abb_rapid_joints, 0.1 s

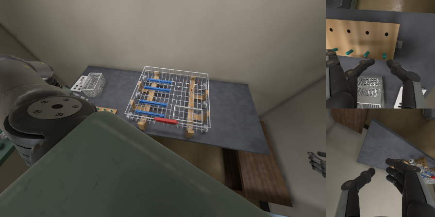R joints 109 97 -112 107 -54 19 -43, 494 -449 267, 46 45 -77, -81 56 -16, 25, tips 0 -22 145, 23 20 147, 0 21 146, -23 20 147. L joints 60 89 -122 40 -40 48 -6, 156 836 72, 4 -10 -99, -37 92 -10, 27, tips 0 23 145, 23 -101 131, 0 -21 147, -23 -103 129. Torso joints 852. Base. Camera 110 38 734, 45 28 -85, 54 -84 0
T_ROB_R: MoveAbsJ [109.5,97.1,-112.0,106.8,-53.8,18.6,-43.4], vmax, fine, tool0;
T_ROB_R: g_MoveTo 25.0;
T_ROB_R: Set_thumb [0.0,-22.0,144.9];
T_ROB_R: Set_index [23.0,20.3,146.6];
T_ROB_R: Set_middle [0.0,20.6,146.3];
T_ROB_R: Set_ring [-23.0,20.4,146.5];
T_ROB_L: MoveAbsJ [59.7,88.6,-121.6,40.4,-39.9,47.5,-6.0], vmax, fine, tool0;
T_ROB_L: g_MoveTo 27.1;
T_ROB_L: Set_thumb [0.0,23.4,145.1];
T_ROB_L: Set_index [23.0,-100.6,131.0];
T_ROB_L: Set_middle [0.0,-21.4,146.7];
T_ROB_L: Set_ring [-23.0,-102.5,129.2];
Set_torso [851.8];
Set_base [0.0,0.0,0.0];

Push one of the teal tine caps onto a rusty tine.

T_ROB_R: Set_index [23.0,21.1,146.4];
T_ROB_R: Set_middle [0.0,20.4,146.3];
T_ROB_R: Set_ring [-23.0,20.6,146.6];
T_ROB_L: MoveAbsJ [58.2,88.2,-122.1,40.3,-37.3,48.3,-3.9], vmax, fine, tool0;
T_ROB_L: Set_thumb [0.0,23.3,145.2];
T_ROB_L: Set_index [23.0,-103.6,128.0];
T_ROB_L: Set_middle [0.0,-20.4,146.7];
T_ROB_L: Set_ring [-23.0,-102.7,129.6];
Set_base [0.0,0.2,0.0];
